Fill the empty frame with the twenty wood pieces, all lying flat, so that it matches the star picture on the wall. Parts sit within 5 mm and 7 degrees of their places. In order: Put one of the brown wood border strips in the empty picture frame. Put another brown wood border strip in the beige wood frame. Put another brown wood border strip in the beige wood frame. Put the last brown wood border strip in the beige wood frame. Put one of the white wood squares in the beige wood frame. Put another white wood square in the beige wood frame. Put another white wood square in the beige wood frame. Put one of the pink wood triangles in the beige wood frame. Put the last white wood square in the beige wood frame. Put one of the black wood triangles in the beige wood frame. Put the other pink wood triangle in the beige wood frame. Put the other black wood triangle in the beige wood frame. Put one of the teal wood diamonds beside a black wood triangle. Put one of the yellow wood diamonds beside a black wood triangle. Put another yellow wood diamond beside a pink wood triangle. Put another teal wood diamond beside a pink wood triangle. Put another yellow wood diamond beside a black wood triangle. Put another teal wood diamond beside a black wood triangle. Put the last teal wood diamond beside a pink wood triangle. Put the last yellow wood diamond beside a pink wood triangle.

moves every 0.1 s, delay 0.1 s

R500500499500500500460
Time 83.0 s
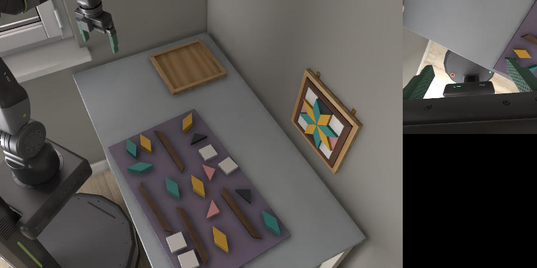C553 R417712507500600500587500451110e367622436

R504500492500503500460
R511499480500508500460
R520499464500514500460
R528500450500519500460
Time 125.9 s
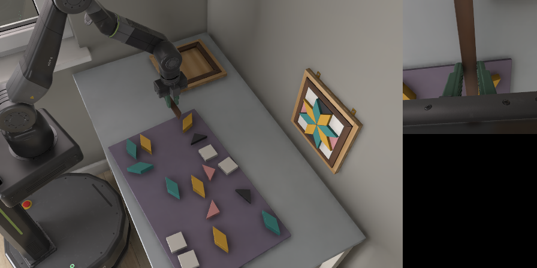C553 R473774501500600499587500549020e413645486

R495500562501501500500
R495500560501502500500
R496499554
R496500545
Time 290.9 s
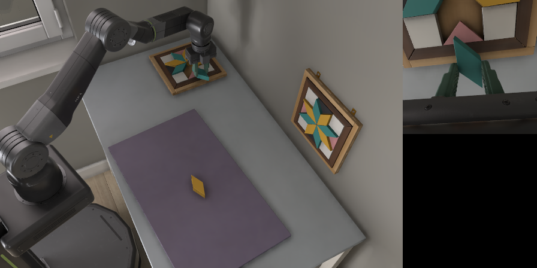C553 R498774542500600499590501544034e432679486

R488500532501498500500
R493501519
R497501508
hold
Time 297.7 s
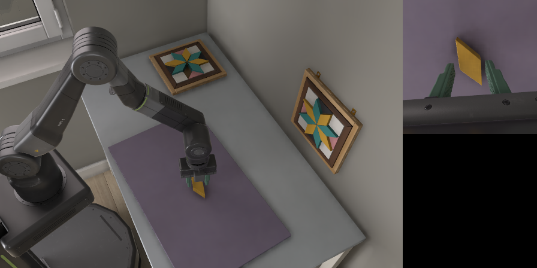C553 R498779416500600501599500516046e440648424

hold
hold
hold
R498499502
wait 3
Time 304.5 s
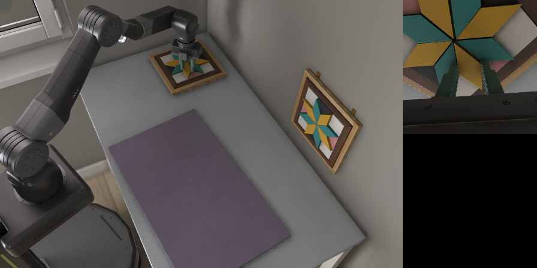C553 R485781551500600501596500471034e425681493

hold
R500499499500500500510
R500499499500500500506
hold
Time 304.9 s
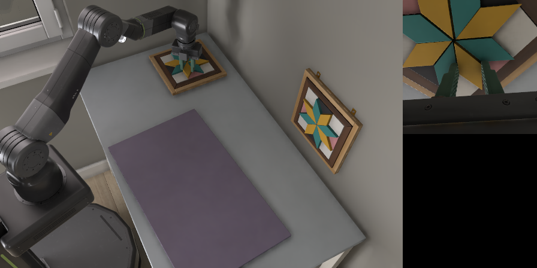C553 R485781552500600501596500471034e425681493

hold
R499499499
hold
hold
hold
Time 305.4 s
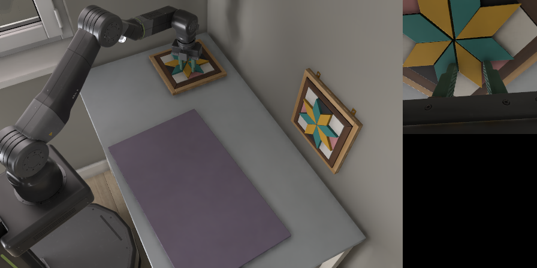C553 R485781551500600501596500471040e425681493

R500485499
R497469499
R487454497500497500500
R474450495500494500540
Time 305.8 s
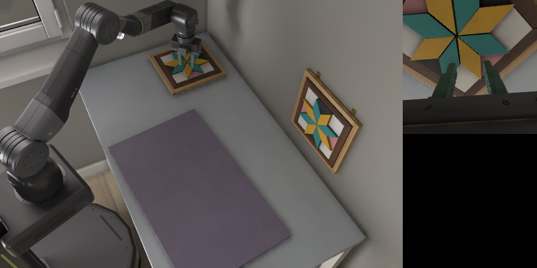C553 R484772551500600501596500471040e424678491

R458458493500492500540
R444473491499492500540
R437487490499492500540
R436495489500492501539
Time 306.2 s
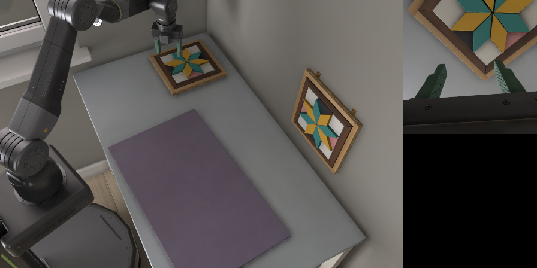C553 R468757549501600500598499481072e412660485

R443499490500493501500
R452499492500495500500
R466499494500496500500
R479499496
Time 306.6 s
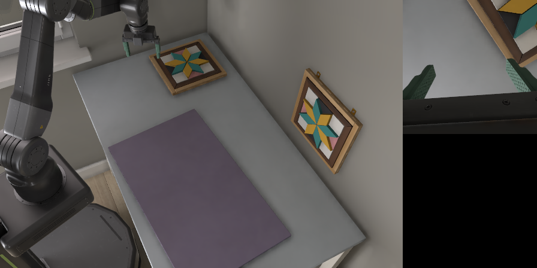C553 R441756544501600500600499492110e398649479

R491500497499499501500
R497499498
hold
hold
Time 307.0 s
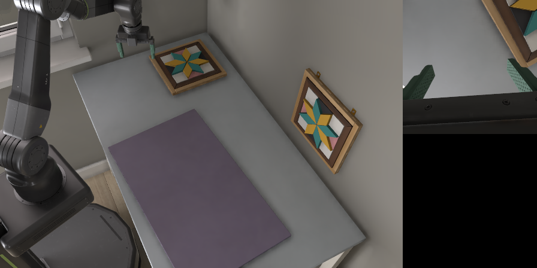C553 R438756544500600500600500493110e395647478

hold
hold
hold
hold
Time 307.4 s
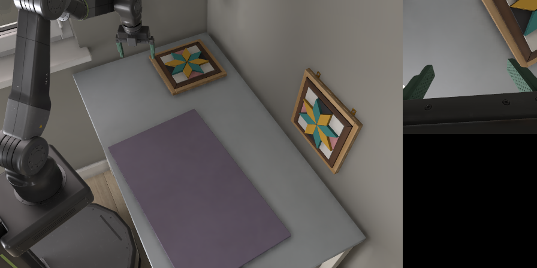C553 R438756544500600500600500493110e395647478

hold
hold
hold
hold
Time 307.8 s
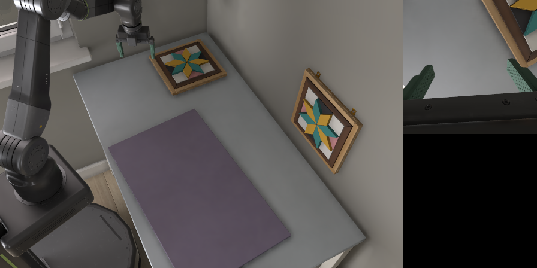C553 R438756544500600500600500493110e395647478

done
